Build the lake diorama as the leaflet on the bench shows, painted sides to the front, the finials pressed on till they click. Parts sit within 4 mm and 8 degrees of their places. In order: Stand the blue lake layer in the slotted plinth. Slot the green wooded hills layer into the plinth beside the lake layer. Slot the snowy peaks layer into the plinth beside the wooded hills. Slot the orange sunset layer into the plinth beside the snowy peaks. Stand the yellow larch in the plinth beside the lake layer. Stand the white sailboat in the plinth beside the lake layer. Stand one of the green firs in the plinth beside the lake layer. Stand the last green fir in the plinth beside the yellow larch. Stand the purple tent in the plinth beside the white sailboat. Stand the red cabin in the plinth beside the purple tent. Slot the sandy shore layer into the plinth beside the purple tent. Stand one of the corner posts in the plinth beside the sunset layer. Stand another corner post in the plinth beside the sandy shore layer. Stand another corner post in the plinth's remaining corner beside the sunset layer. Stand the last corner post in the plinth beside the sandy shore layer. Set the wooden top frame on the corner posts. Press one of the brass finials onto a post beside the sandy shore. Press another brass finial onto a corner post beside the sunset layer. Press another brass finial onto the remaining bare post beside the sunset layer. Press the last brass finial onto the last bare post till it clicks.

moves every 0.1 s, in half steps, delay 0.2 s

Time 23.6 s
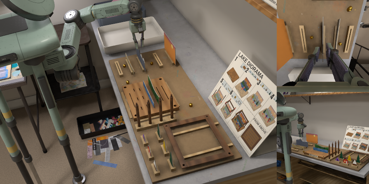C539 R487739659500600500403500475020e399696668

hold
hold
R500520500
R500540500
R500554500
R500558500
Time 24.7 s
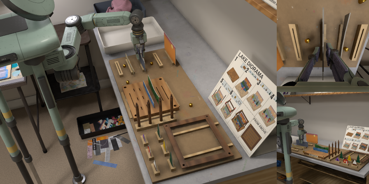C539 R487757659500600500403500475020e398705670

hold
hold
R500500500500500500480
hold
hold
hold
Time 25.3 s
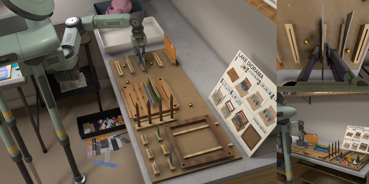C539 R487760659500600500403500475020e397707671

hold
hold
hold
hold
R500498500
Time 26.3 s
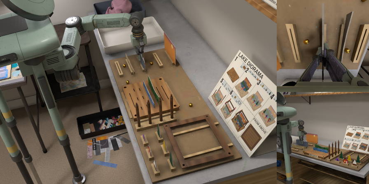C539 R487759659500600500403500475002e397706670

R500496500
hold
hold
R502480499
R502464493
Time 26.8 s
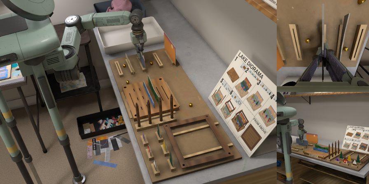C539 R487756659500600500403500475002e398705670

R508468475
R513482454
R521490429498500501500
R525492410497500500500
R530492400
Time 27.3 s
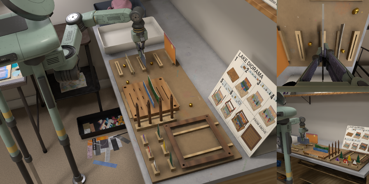C539 R489749652500600500403500475002e400701669

R530494400496500498500
R530494400
R529494401
R529492399497500500500
R530494400496500498500
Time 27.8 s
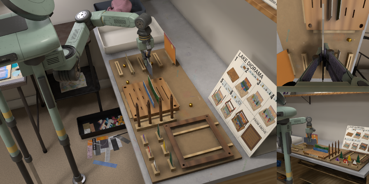C539 R497747625500600498403500475002e415697667

R530494400496500498500
R527494403
R528492404496500498500
R528496407
R521508426
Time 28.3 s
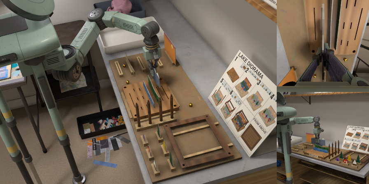C539 R505746597501600496403500475002e435693659

R515520450
R509526474497500500500
R502524490
R499516498
hold
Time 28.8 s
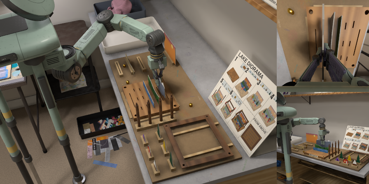C539 R510750582501600494403500475002e448693651

hold
hold
R501510502
R503522503
R503520503
R501510502
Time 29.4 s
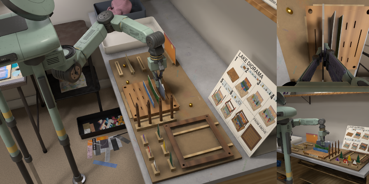C539 R510752582501600494403500475002e448695652

R496504498
R493504498
R497506500
R503508500
R503510500
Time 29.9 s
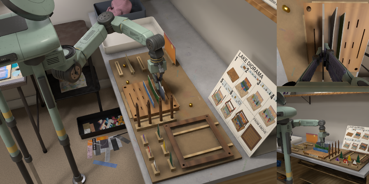C539 R510755582502600494403500475002e448696652

R503514500503500500500
R500514497508500501500
R502514496511500501500
R502508499507500502500
hold
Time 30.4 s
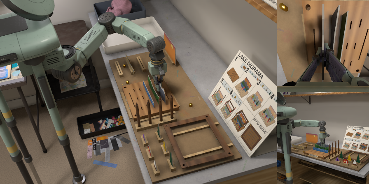C539 R510758582501600497403500475002e449696651

R500500500
hold
hold
hold
R500500500500500500510
R500500500500500500503
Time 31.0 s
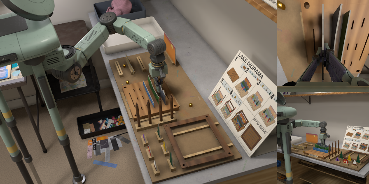C539 R510759581500600500403500475002e451696650

R500488500
R500466500
R500442500
R500424500
R500416500
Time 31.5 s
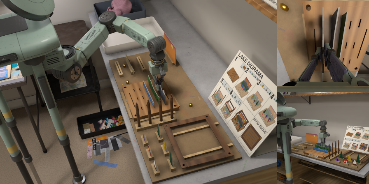C539 R510754581500600500403500475008e450694649

R500418500
R503436510500500500512
R508458528
R513480552
R520490578
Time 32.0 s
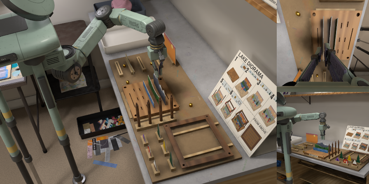C539 R511734583501600500403500475010e448685647

R524496595
R526496604
R525494603
R523494604
R525496603
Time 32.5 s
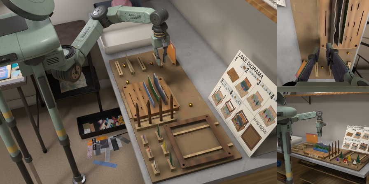C539 R516731607500600499403500475020e441687653

R528494606503500500500
R528494606
R525494603
R525494603
R526494604
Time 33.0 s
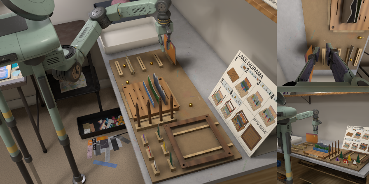C539 R523729636500600500403499475020e438690656

R525496600
R525496600
R523504585
R518518561
R512528535
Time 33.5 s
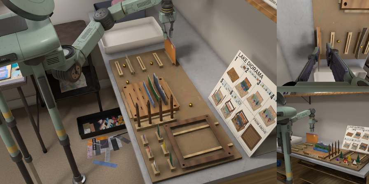C539 R530728664499600499403499475020e443691654

R506528516
R503520503
hold
hold
hold
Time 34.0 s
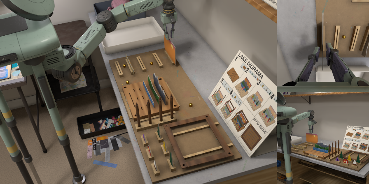C539 R532734671500600500403500475020e446695653

R500522500
R501544502499500498500
R501556502
R502558499
R500558500
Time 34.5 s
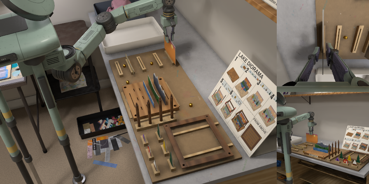C539 R532740671500600500403500475020e445697654

R500556500
R500542500
R500528500
R500514500
hold
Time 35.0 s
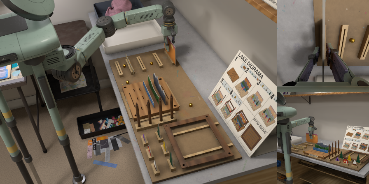C539 R532754671500600500403500475020e443704657

hold
R500500500500500500480
hold
hold
hold
hold
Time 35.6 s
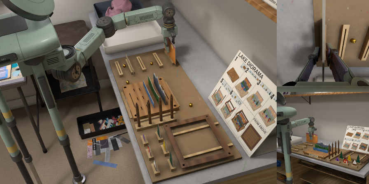C539 R532755671500600500403500475017e443705658

hold
hold
hold
R500498500
R500494500
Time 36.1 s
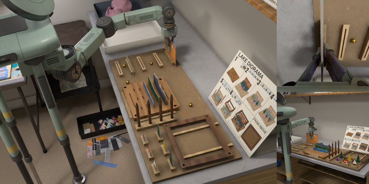C539 R532755671500600500403500475002e443705658

R500488500
R500480500
R500476500
R500482500
hold
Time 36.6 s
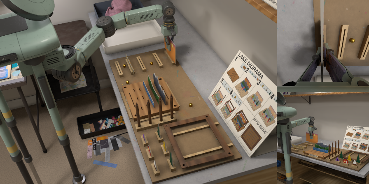C539 R532753671500600500403500475002e443704657

hold
hold
R500482497
R499466493
R496468477
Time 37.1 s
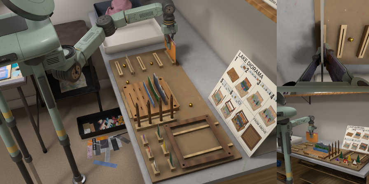C539 R532750671500600500403500475002e443703657

R492480457
R487488432
R484492414497500500500
R483494404
R483494401496500501500
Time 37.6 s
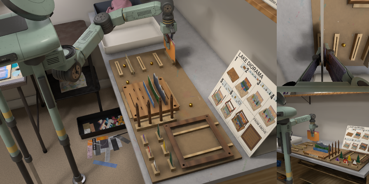C539 R530744659501600500403501475002e441699657

R482494399
R482494402496500501500
R484494398
R485494400497500500500
R485494402497500500500
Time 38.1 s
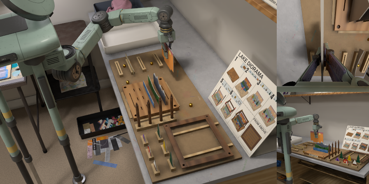C539 R525743631501600498403500475002e439697658

R482494399
R482494399497500500500
R483494401494500500500
R485494402
R484496408
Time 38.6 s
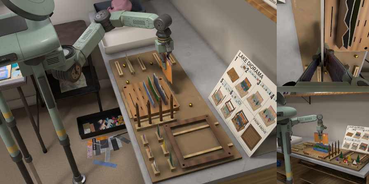C539 R520741604502600496403501475002e443694654

R488508428
R492522454497500500500
R496528477
R499524493
R500512500
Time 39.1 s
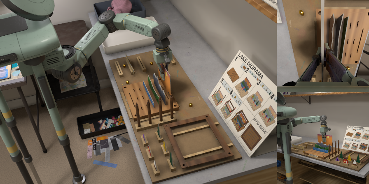C539 R517744584501600495403500475002e450693649

hold
R500500500
hold
R500502500
R501510502
R501520502
R501520502
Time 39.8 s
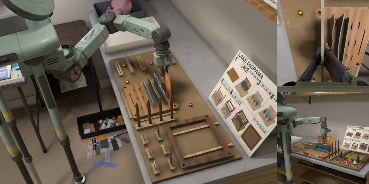C539 R517746584502600494403500475002e451695649

R501512502
R496504498
R493502498
R497506500
R503508500
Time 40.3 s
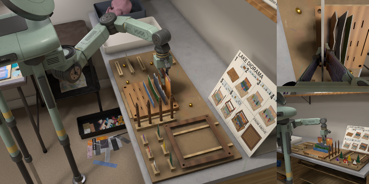C539 R517750584502600494403500475002e451696650

R503510500501500502500
R502510499503500500500
R502512496507500502500
R502514493510500502500
R502508496508500501500
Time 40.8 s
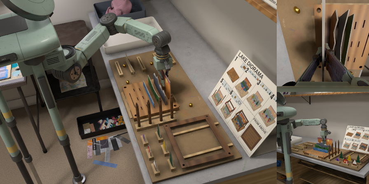C539 R517752584501600495403500475002e451697650

R502502499
hold
hold
R500500500
hold
R499502498
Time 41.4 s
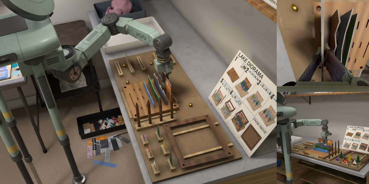C539 R517754583500600500403500475002e454696647

hold
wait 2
R500502500501500502510
R500502500501500502503
R500490500
R500466500
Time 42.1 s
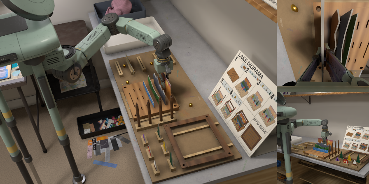C539 R517754583500600500403500475003e454696647

R500442500
R500424500
R500416500
R499416498
R499432490500500500512
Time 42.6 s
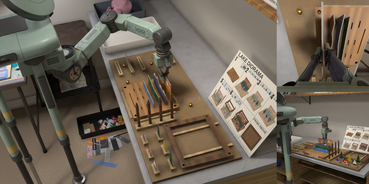C539 R517743583500600501403500475008e453691646

R500454479
R498476457
R494488429
R493496409
R492498399
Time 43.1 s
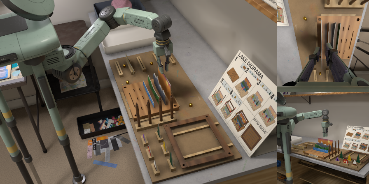C539 R517727578500600500403500475020e455683641

R492496396
R492496396e549508437
R491496394e553522433
R491500397e544512428
R492502399
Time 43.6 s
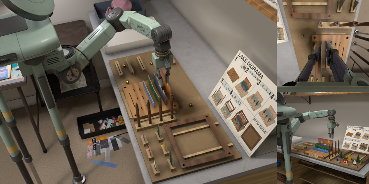C539 R515726550500600501403500475020e466681624

R491508394
R492518396
R493528400
R492536402
R492542404
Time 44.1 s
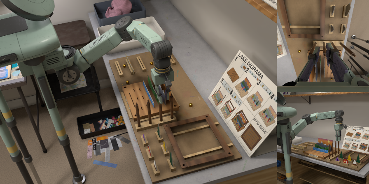C539 R513728522500600501403500475020e477682602

R493546406
R494546407
R496546422
R497550447
R498546470
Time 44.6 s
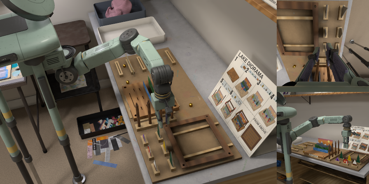C539 R511739495500600501403500475020e482688579

R500536487
R500520497
R500510500
hold
hold
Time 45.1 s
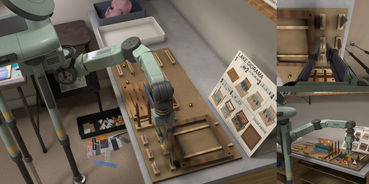C539 R510749487500600501403500475020e483693573

hold
hold
R501500502
R501498502
hold
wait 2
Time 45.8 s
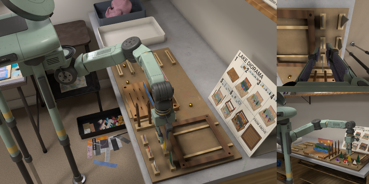C539 R510749487500600500403500475020e483693573

R500516500
R500532500
R500542500498500501500
R500546500
R500544500
R500540500
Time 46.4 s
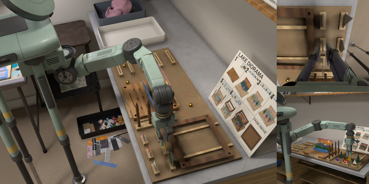C539 R510755487500600500403500475020e484696574

R500530500
R500520500
R500510500
hold
hold
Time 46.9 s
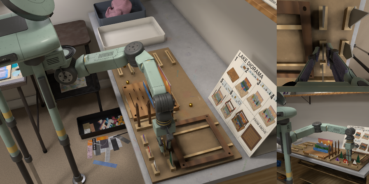C539 R510765487499600500403499475020e485700574

R500500500500500500480
hold
hold
hold
hold
hold
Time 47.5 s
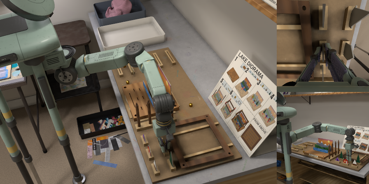C539 R510765487500600500403500475008e485701574

hold
hold
R500498500
R500494500
R500488500
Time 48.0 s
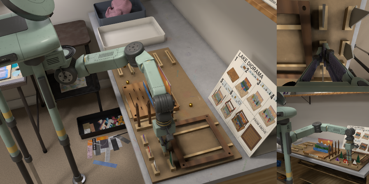C539 R510765487500600500403500475002e485701574

R500480500
R500476500
R500484500
hold
hold
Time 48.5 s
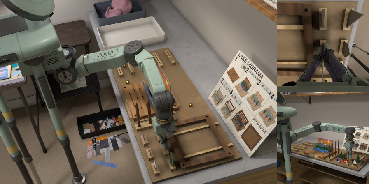C539 R510761487500600500403500475002e485699574

hold
hold
R498478501
R498456507
R494440524
R490432543
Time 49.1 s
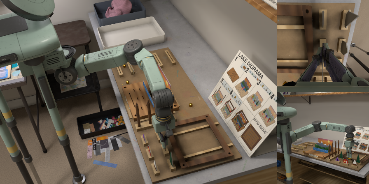C539 R510757487500600500403500475002e485698574

R486428560
R484428567
R482428574
R482432577
R483436578
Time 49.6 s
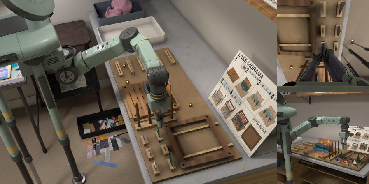C539 R506738502500600499403500475002e481688587

R483440581
R479450586
R477462593
R477486596
R476510597
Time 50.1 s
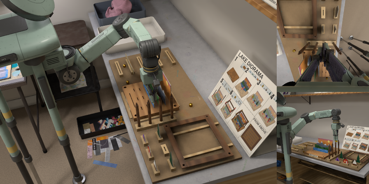C539 R501722524500600499403500475002e474679607

R479532595
R479544595
R477548593
R478548591
R479546589
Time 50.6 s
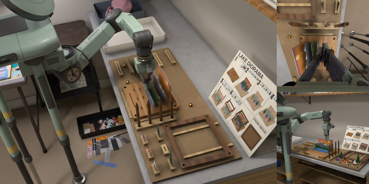C539 R495728550500600499403500475002e463683631

R479546592
R478546591
R478546588
R479546586503500500500
R479546586e431548552
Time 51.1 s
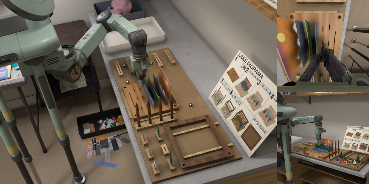C539 R488741575500600499403500475002e447694652

R484546564
R490546540
R496538520
R498526507
R500514503
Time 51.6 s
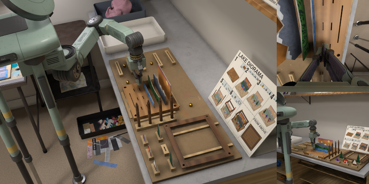C539 R484754593500600500403500475002e431706664

hold
R500500500
hold
R500502500
R502512499
R502522499
R502520499
